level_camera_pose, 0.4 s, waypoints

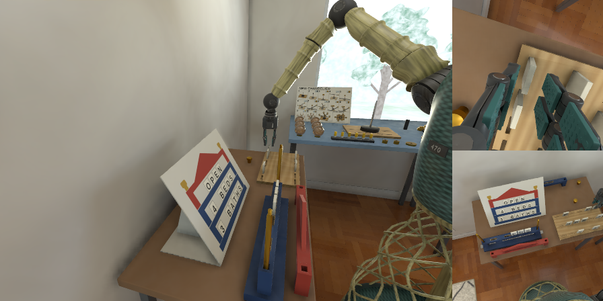R 240 438 1156, 1 100 0, 96 -1 -28, 30. Camera 515, -1 39 92, 100 2 0
R560610539501600500596499472030

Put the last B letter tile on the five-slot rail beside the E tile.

R560619539
